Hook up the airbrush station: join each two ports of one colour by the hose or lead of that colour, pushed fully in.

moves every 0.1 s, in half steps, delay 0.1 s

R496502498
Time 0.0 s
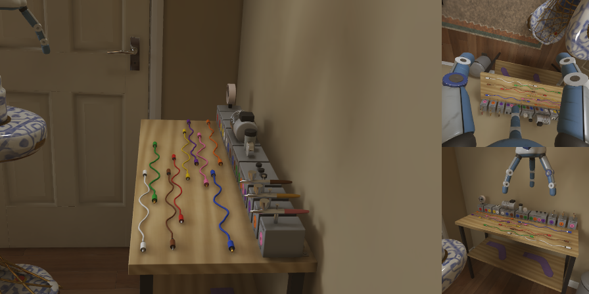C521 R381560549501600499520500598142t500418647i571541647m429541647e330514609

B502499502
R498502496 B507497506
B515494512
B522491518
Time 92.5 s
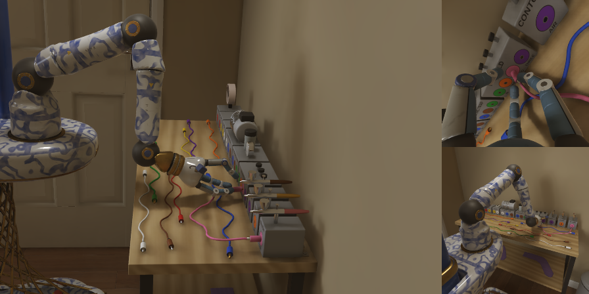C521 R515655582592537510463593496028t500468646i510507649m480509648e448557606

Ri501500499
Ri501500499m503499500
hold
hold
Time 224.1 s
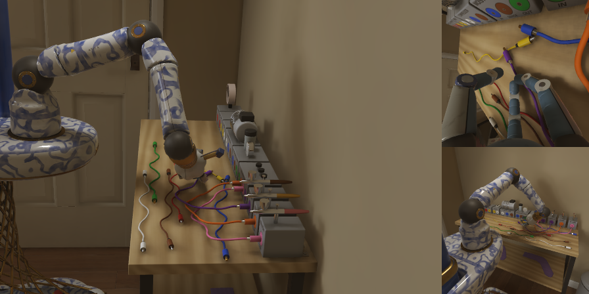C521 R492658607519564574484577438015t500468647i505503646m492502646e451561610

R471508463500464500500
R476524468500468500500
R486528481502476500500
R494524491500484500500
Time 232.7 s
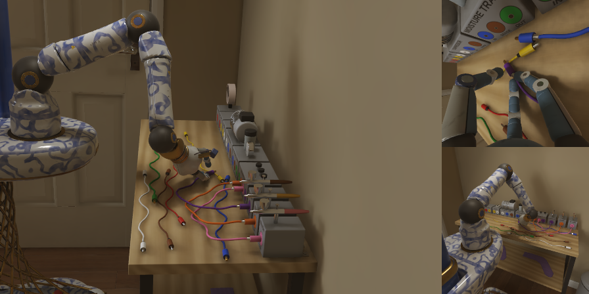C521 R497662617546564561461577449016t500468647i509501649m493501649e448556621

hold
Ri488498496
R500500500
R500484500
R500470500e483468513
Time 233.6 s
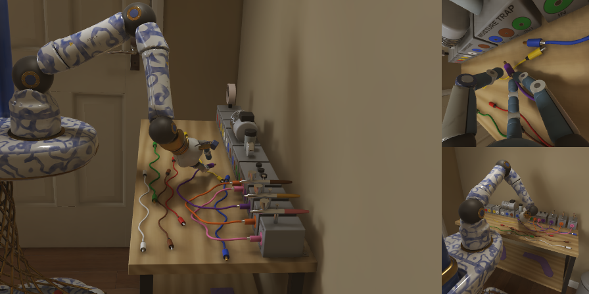C521 R497655617546564561461577449016t500468647i507500650m491500650e445551622

hold
Ri488498495
hold
R500500500500502500500
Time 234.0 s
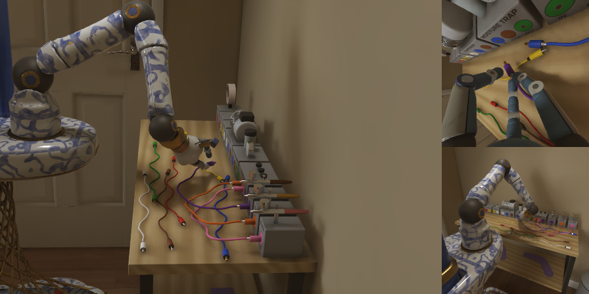C521 R497654617546564561461577449016t500468647i506499650m490500650e445550622

R500480490505504497500
R501460478510508492500
R501448465515516487500
R503446458518524483500
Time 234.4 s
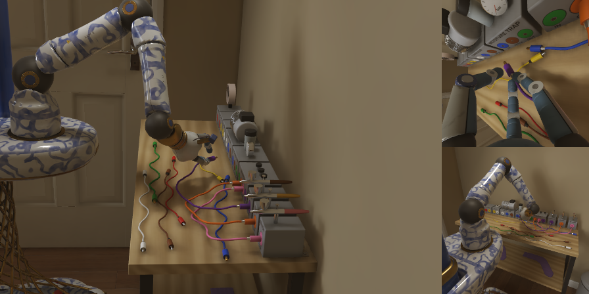C521 R497648614552559562462581454016t500468647i506499650m490500650e444548620

R505450448518528483500i488498496
R507456436516530483500
R511464427514532484500
R515470419511534486500i488497495
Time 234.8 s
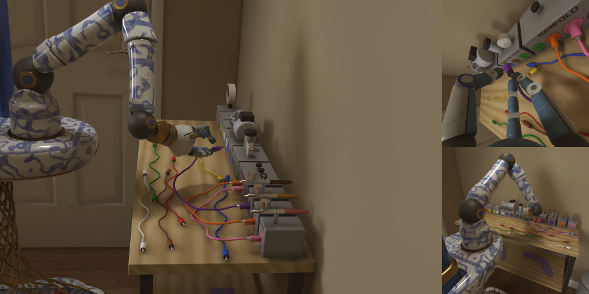C521 R499636601571544555465590473016t500468647i504499651m490500651e441543612

R520494416504536493500e498500479
R522522415498536502500e506510491
R522544425496536511500
R520556437492534519500i488498495
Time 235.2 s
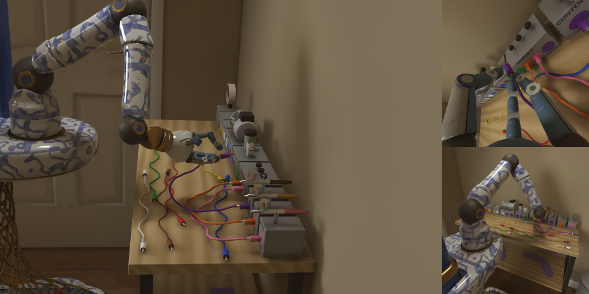C521 R504637583584541536462591484016t500468647i504499651m489499651e441544606

R513562458491530523500
R505566477493526525500
R506564489494520519500
R511554496496512509500
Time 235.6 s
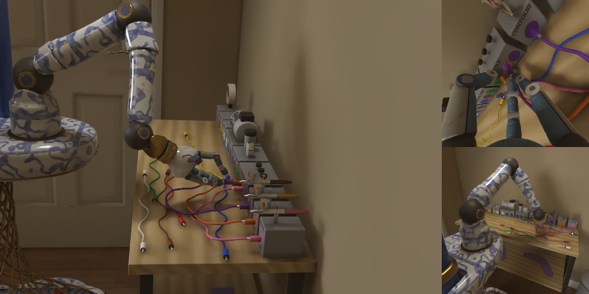C521 R506650574582555516446583490015t500468647i504499651m489499651e444549608

R508530500i488497495
R502512500500502502500
hold
hold
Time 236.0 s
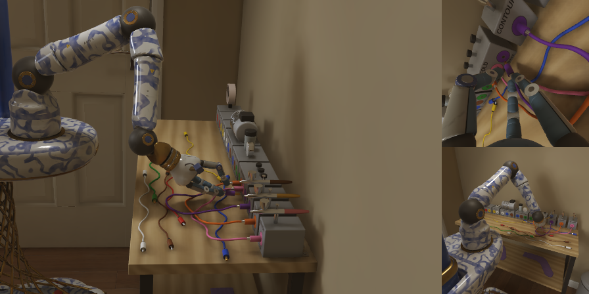C521 R507655573581558513443582491015t500468647i503499651m489499651e447553610

Ri488498495
hold
hold
hold
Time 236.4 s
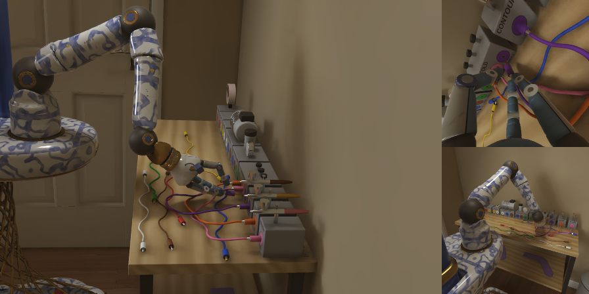C521 R507655573581558513443582491015t500468647i503499651m488499651e447553610

Ri488497495
R503500497
R508498493
R512498492
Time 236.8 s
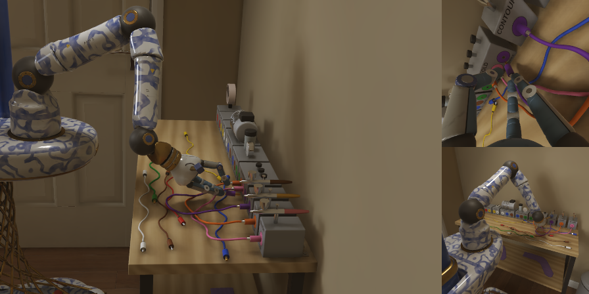C521 R508655573581558513443582491015t500468647i502499651m488499651e447553610

R511498494i488498495
R509502498
R508504502
R507506504i488497495
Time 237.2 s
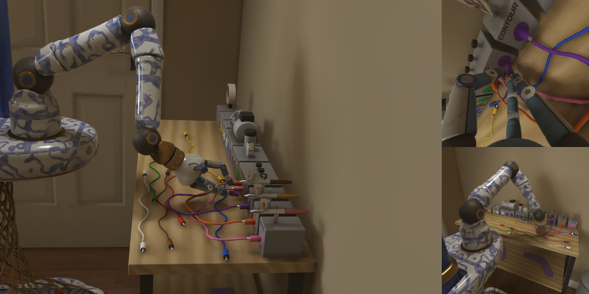C521 R510654572580558513443581491015t500468647i501499651m488499651e447553610

R507508506
R505508505
R505508505i488498495
R507506504
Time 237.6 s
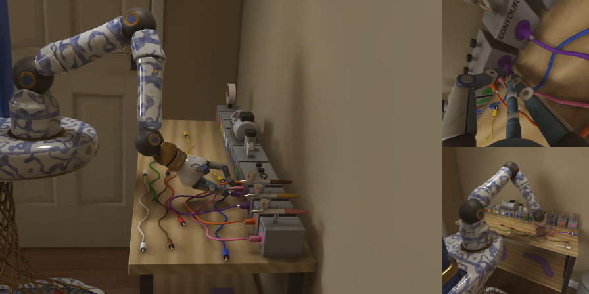C521 R511655573581558513443582491015t500468647i501499651m487499651e447554610

R508504500500498498500
R511502496500494498500
R511502494501490496500
R511502494499488494500
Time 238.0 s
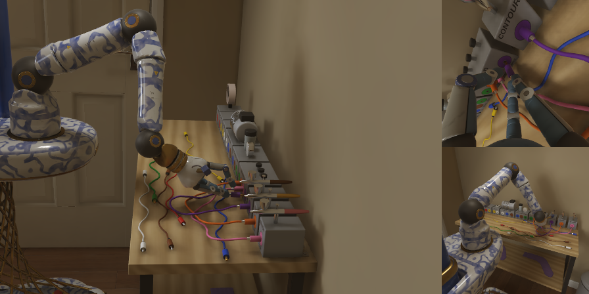C521 R512656573580557515443582490014t500468647i500500651m487501651e448555609

R513504495499490496500i488496494m515496494
R513504497501492496500i488495494m515495495
R512504501m514495495
hold
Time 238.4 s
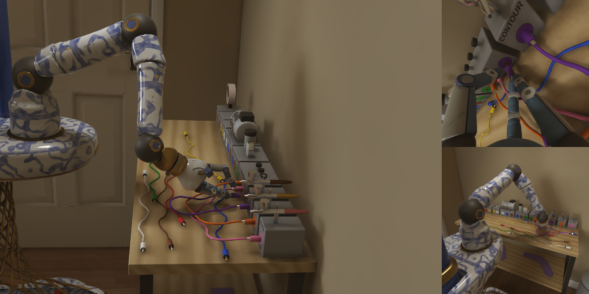C521 R512656571581556520446583486015t500468647i502501652m488502652e448557606

Ri486493493
hold
R505502503
R496502501
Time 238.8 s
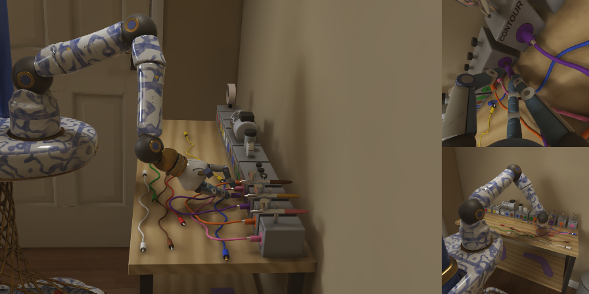C521 R512656571581555521446583486015t500468647i501501651m488501652e449557606

R487504501
R482504500
R484502499
hold
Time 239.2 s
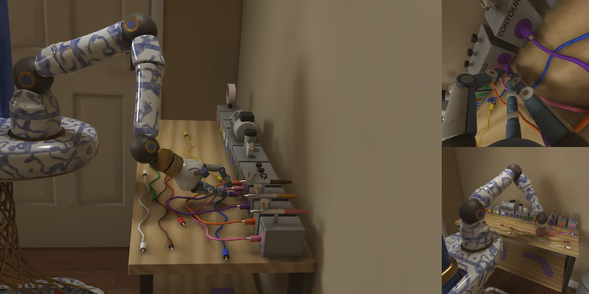C521 R509656572581555521447584486016t500468647i502497651m488497651e448557605

hold
hold
R495496493
R494492489
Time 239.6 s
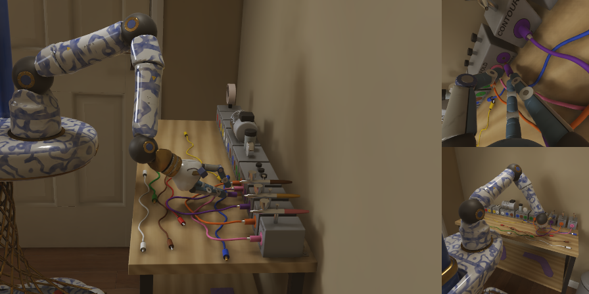C521 R508656571581555521447584486016t500468647i502497651m488497651e448557605

R498494489
R506498493
R508502500
R507506504
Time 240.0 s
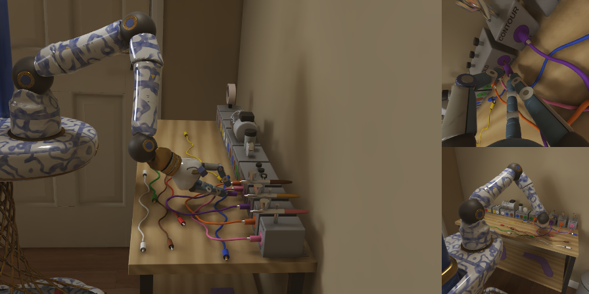C521 R509654569581555521447584486016t500468647i502497651m488497651e448556604

R507508506
R505508505
R505506505
R505506505
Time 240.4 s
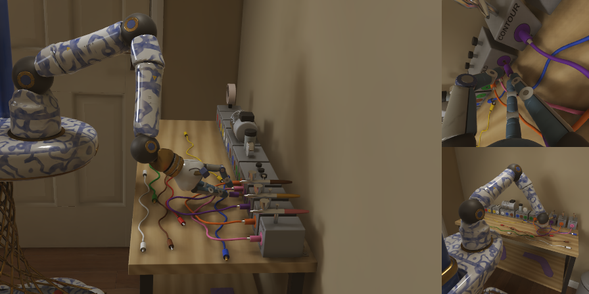C521 R510656570581555521447584486016t500468647i502497651m488497651e448557605

R505504503
R506502501500502498500
R508504502501504494500
R505506503502506492500
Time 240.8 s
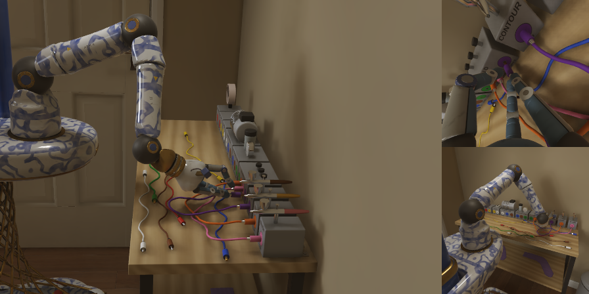C521 R511656571582554520448584486016t500468647i502497651m488497651e448557605

R505504503499504494500
Ri487498494m513498496
Rm513497496
Rm513496496
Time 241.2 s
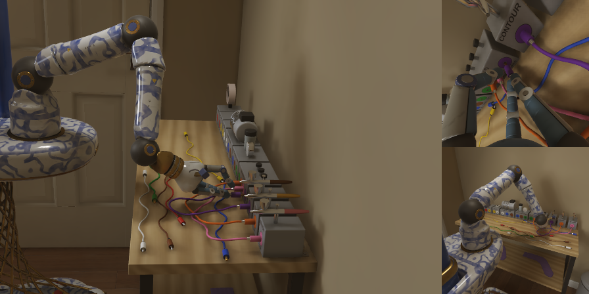C521 R511656571584551518450586488016t500468647i502497651m488498651e449558605

hold
R504502501
R494502501i486498494m512496496
R484504499i486498494
